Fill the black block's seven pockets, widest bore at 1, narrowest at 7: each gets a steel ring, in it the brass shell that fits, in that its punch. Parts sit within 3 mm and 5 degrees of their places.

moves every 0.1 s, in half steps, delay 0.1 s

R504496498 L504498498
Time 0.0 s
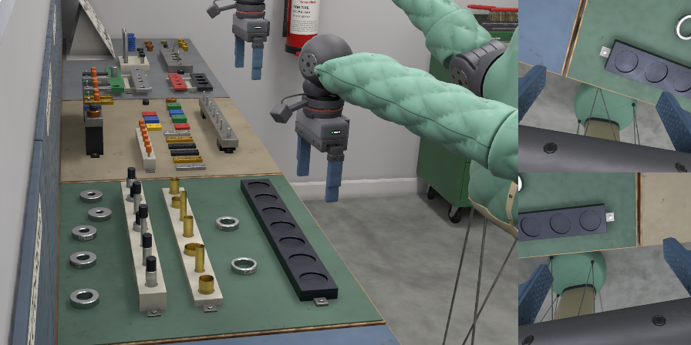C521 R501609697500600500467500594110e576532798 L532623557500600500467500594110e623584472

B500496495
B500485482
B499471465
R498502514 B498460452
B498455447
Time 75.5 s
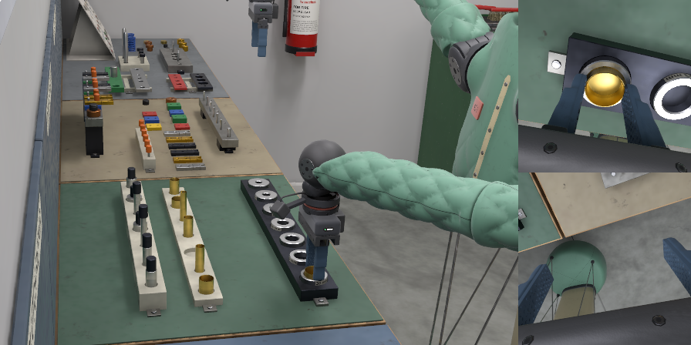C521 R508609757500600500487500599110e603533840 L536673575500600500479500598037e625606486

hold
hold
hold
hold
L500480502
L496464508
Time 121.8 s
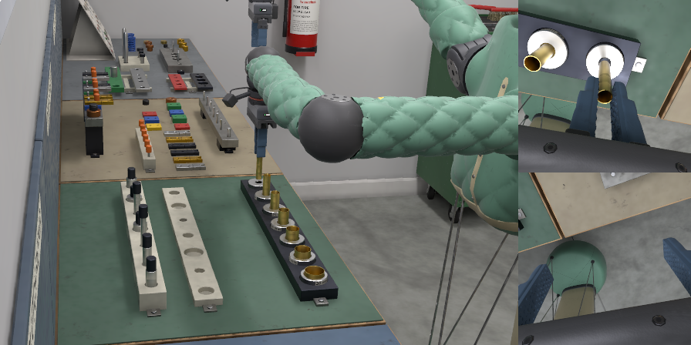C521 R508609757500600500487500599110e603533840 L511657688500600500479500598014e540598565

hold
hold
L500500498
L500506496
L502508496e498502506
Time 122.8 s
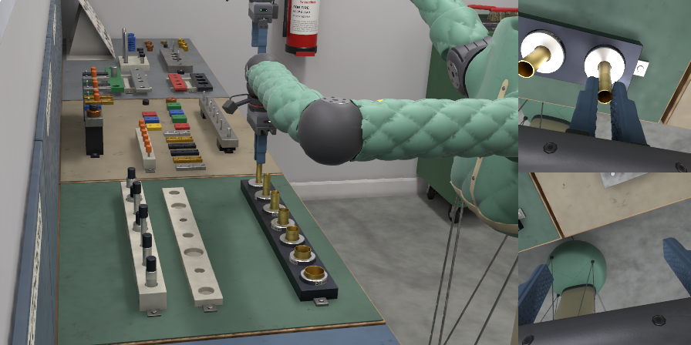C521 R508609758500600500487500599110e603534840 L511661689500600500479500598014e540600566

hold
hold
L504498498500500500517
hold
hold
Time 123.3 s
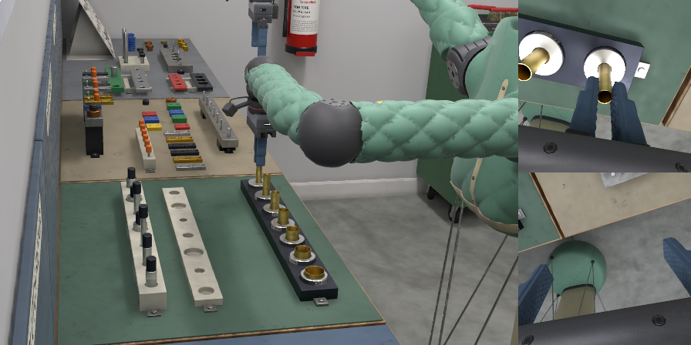C521 R508609758500600500487500599110e603534840 L511662689500600500479500598027e540600566

hold
hold
hold
hold
hold
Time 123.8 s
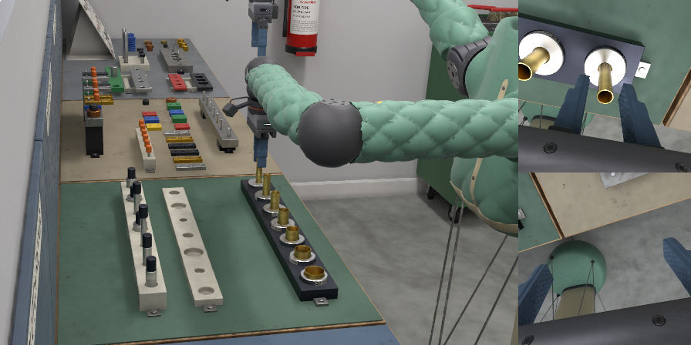C521 R508609758500600500487500599110e603534840 L511662688500600500479500598031e540600566

L500480498
L496460496
L480444489
L461444477
L433458462
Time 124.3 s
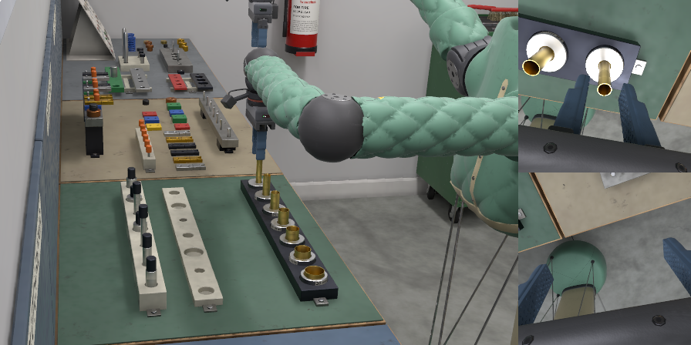C521 R508609758500600500487500599110e603534840 L508654687500600500479500598031e541595565

L410476451
L400490447
L396496445
L396502447e496504510
L400504447e494508514
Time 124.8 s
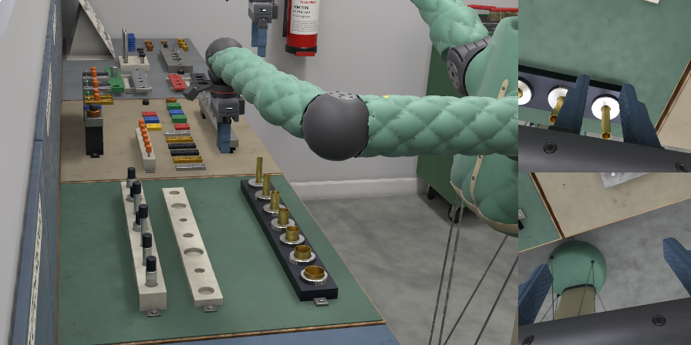C521 R508609757500600500487500599110e603534840 L483650675501600500479500598031e541596562

L400504447e491516518
L398510445e487520526
L396514447
L400518449
L404528449
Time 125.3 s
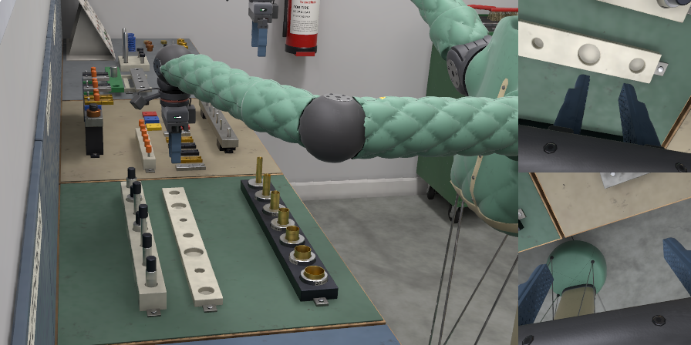C521 R508609758500600500487500599110e603534840 L459653663501600500479500598031e540597565

L417536455
L445538468
L471534483
L492520496
hold
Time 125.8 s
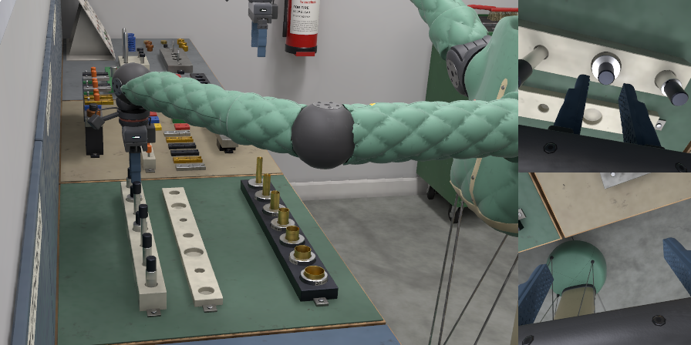C521 R508609757500600500487500599110e604534840 L440663653501600500479500598031e538603571

hold
hold
L502498498
hold
L502504498
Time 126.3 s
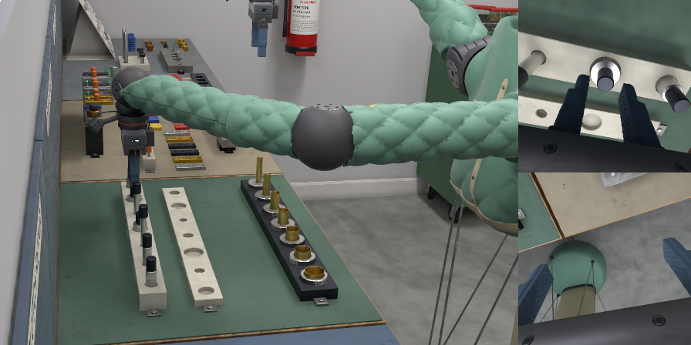C521 R508609758500600500487500599110e604534840 L440663653500600500479500598031e538603571

L504514500
L504522500
L504524500
L502520498
L502510498
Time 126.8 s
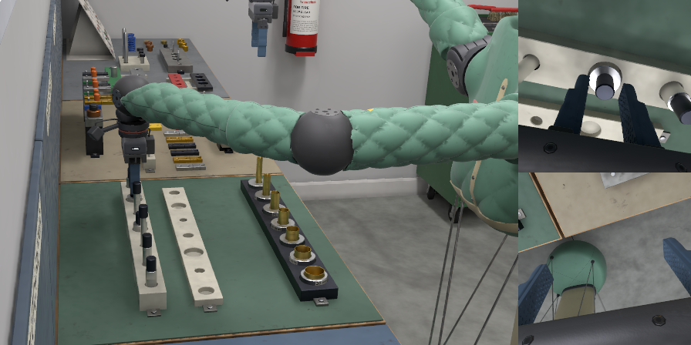C521 R508609758500600500487500599110e604534840 L440668654501600500479500598031e538606571

L502502498
hold
hold
L502498498500500502479
hold
L502496498500500500500
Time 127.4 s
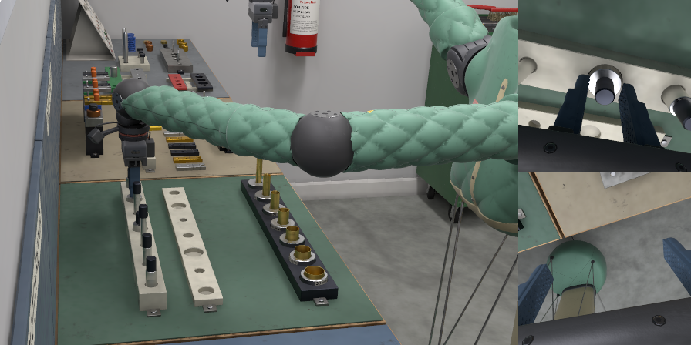C521 R508609758500600500487500599110e604534840 L440669653500600500479500598030e538606571

hold
hold
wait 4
L504492498
L504484498
L502470498
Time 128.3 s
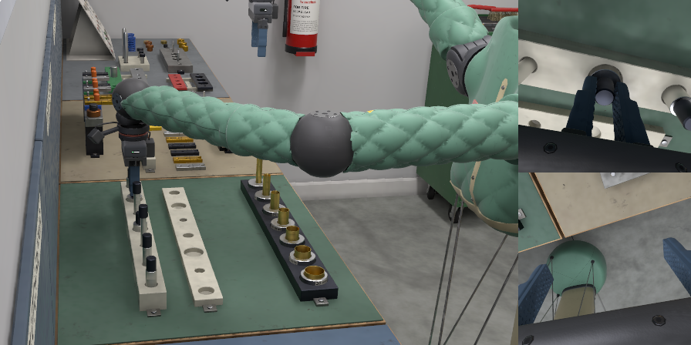C521 R508609758500600500487500599110e604534840 L440669653500600500479500598018e538606571

L506450496
L514426490
L533422473
L560444452
L578468432
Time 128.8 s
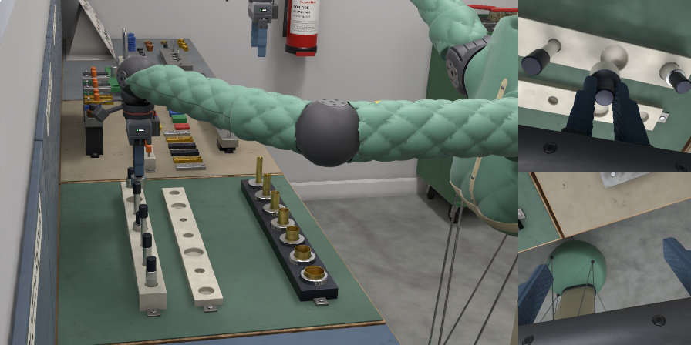C521 R508609758500600500487500599110e604534840 L447654649500600500479500598018e541599562

L586478425
L588484425e549496412
L590488425e551496416
L593488423
L592490425
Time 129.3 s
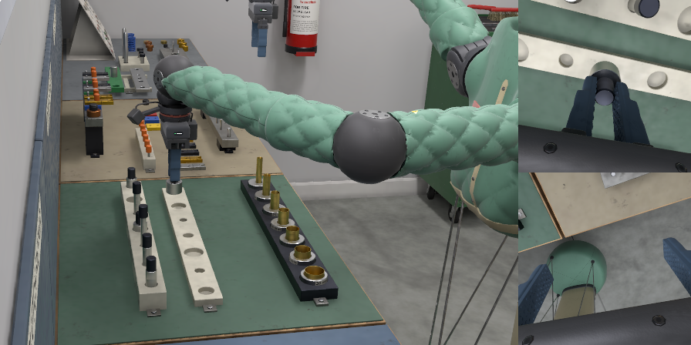C521 R508609758500600500487500599110e604535840 L469651630499600500479500598018e556597536

L592492425
L593494423
L593494423
L591496423e574504426
L590498425e576502432
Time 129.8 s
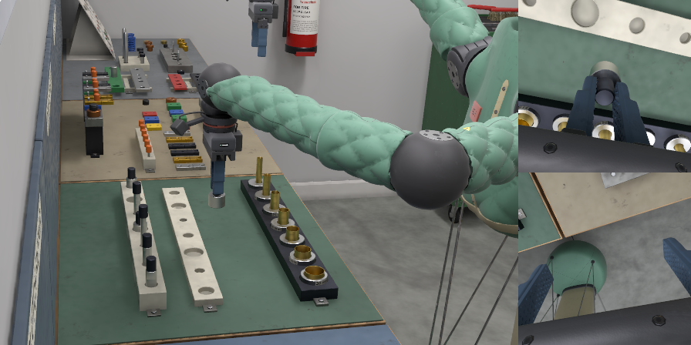C521 R508609757500600500487500599110e604534840 L492650611500600500479500598018e575597515

L593498423
L592502425
L593498423
L591504423
L593506421e598512445
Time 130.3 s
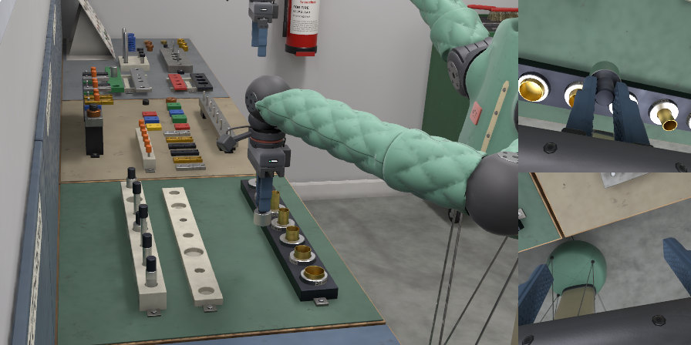C521 R508609757500600500487500599110e604535840 L513650593500600500479500598018e594598500

L590510425e598512451
L588514427e601510455
L572530442
L549546460
L527546481
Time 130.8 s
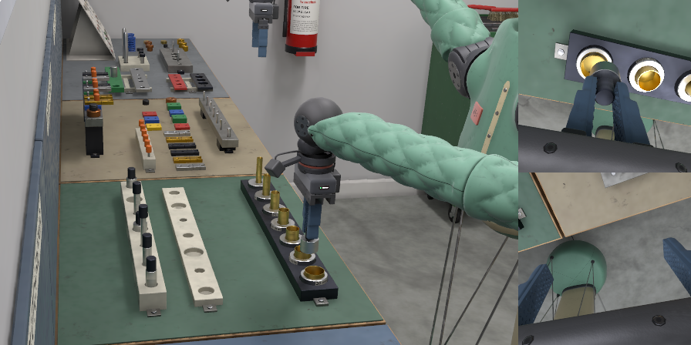C521 R509608757500600500487500599110e603535840 L535657575500600500479500598018e624603486

L510532492
L504514498
hold
L504498502
hold
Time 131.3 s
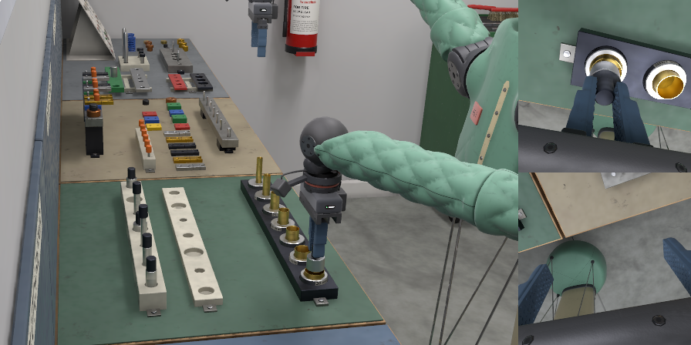C521 R508609757500600500487500599110e603535840 L536662574500600500479500598018e626605486

hold
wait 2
L500496502
hold
hold
L502496502
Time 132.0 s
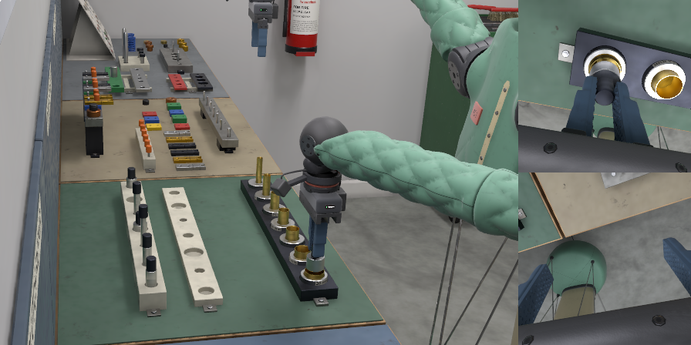C521 R508609757500600500487500599110e603535840 L536663575500600500479500598018e626605486

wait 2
L502500500
L502504500
L502506500
L502508500
L502514500
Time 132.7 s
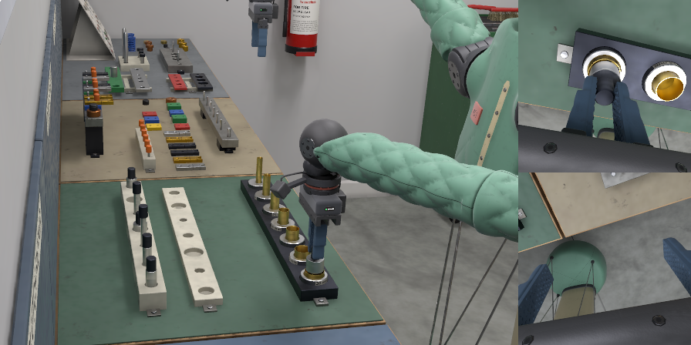C521 R508609757500600500487500599110e603535840 L536664574500600500479500598018e626605486

L502520502
L502516502
L502508500
hold
L502498500
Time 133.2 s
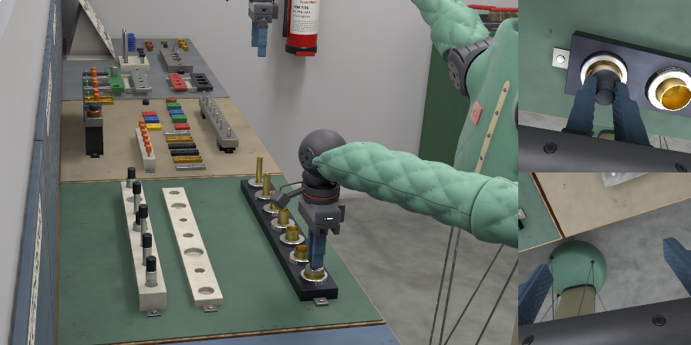C521 R508609757500600500487500599110e603535840 L536669574500600500479500598018e626607486

hold
hold
L502496502500500500514
hold
hold
L502498500
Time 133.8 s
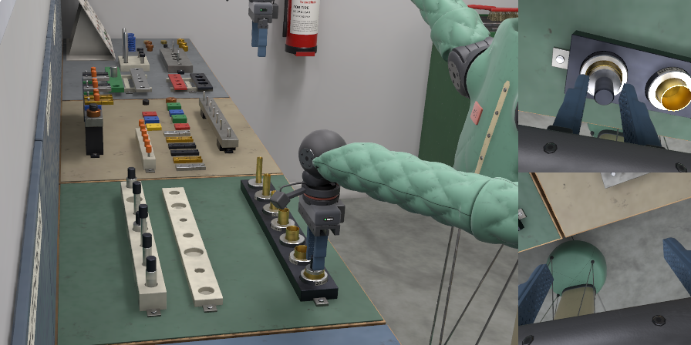C521 R508609757500600500487500599110e603535840 L536669575500600500479500598032e625607486

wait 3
L502480500
L500460502
L492436506e480478507
L478426513e464472513
L445434526e433474524
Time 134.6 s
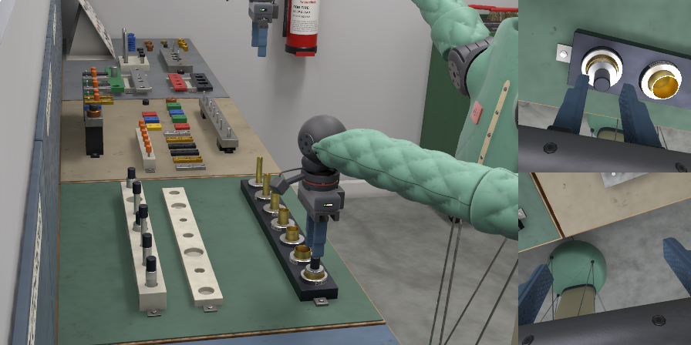C521 R508608757500600500487500599110e603535840 L534660575500600500479500598032e625605486

L419458539e403484539
L400474549e388486548
L400486551
L398488551
L398488551
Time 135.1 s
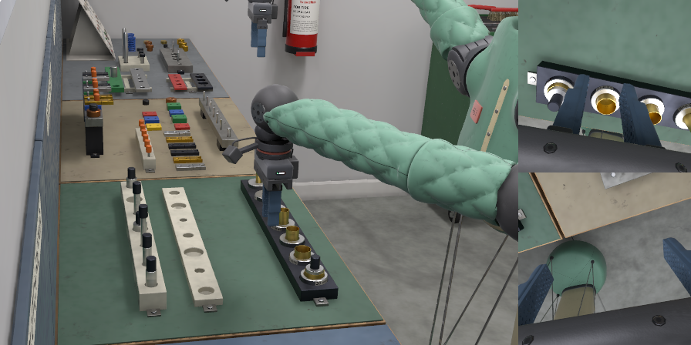C521 R508609757500600500487500599110e603534840 L511651586501600500479500598032e603599495

L398492549e402492565
L396494551
L396496549
L396498551
L396502549
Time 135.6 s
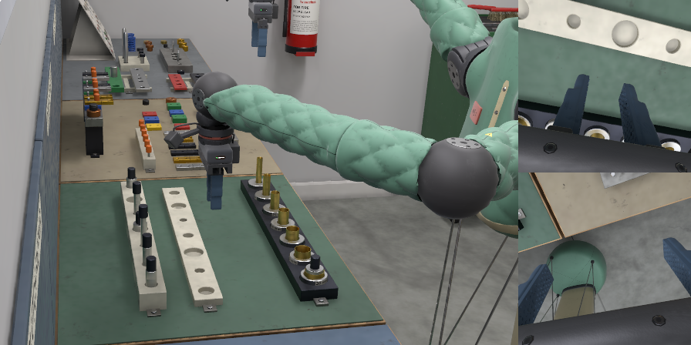C521 R508609758500600500487500599110e604535840 L482650600501600500479500598032e575598515

L396504549
L396508547
L401512545e421510593
L411524541e431514588
L427540534e443520578
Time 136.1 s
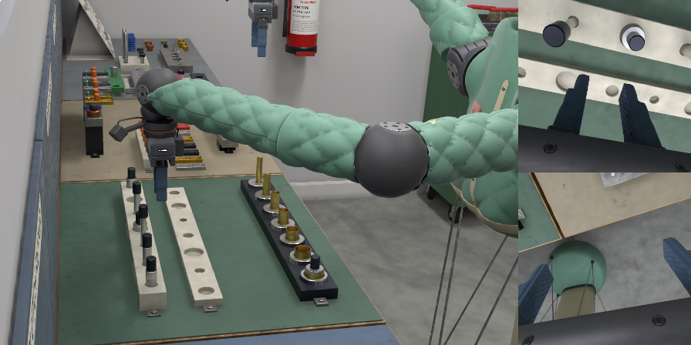C521 R508609758500600500487500599110e603534840 L455654613501600500479500598032e556599536

L453560519e462532555
Re486508492 L480568505e479544531
L496548498
L502530496
L504512498
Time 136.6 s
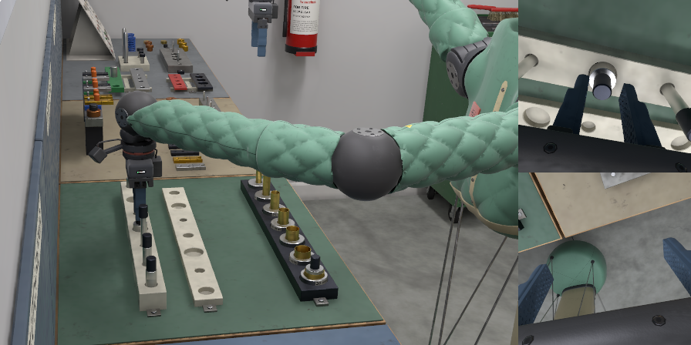C521 R508609757500600500487500599110e604535840 L448667616501600500479500598032e552605542

hold
hold
hold
L502498496
hold
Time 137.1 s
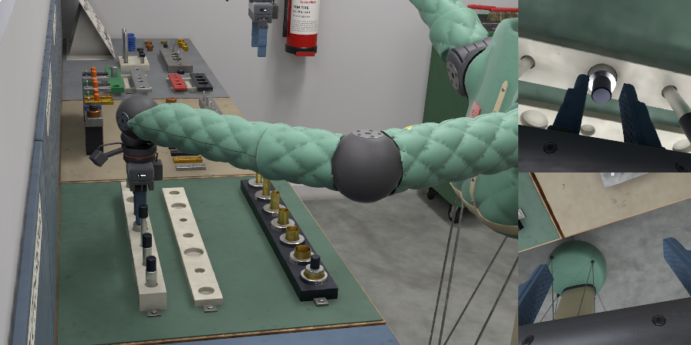C521 R508609758500600500487500599110e604535840 L448668616500600500479500598032e552605542

L504498496
L504496494
L504496494
hold
hold
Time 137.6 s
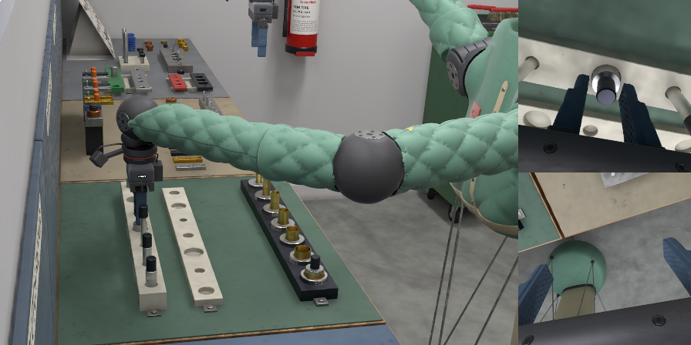C521 R508609758500600500487500599110e604535840 L449668615500600500479500598032e552605541

hold
L502498498500500500478
hold
hold
hold
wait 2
